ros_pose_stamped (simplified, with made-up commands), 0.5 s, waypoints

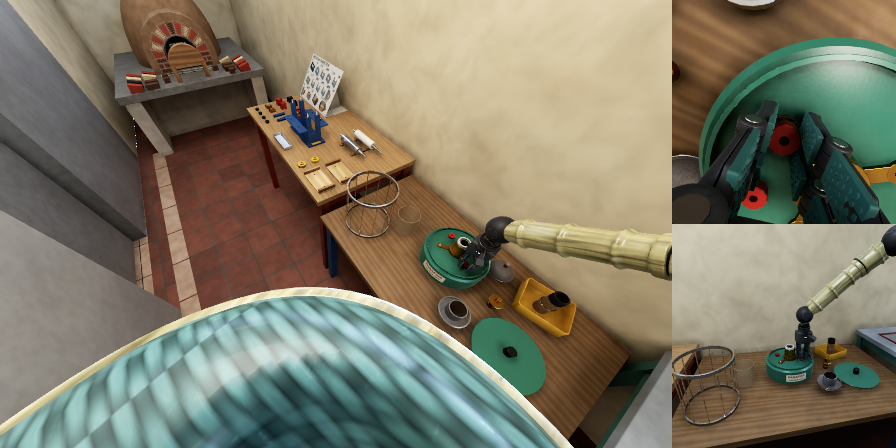R 761 -69 818, 0 0 -100, 17 99 0, 22. Base. Camera 105 50 1622, 46 40 -79, 66 -75 0
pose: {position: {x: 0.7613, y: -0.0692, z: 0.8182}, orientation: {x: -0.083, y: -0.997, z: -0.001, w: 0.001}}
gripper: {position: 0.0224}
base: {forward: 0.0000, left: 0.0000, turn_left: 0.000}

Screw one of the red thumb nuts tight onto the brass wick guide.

pose: {position: {x: 0.7614, y: -0.0698, z: 0.8159}, orientation: {x: -0.572, y: -0.820, z: 0.001, w: 0.003}}
gripper: {position: 0.0148}
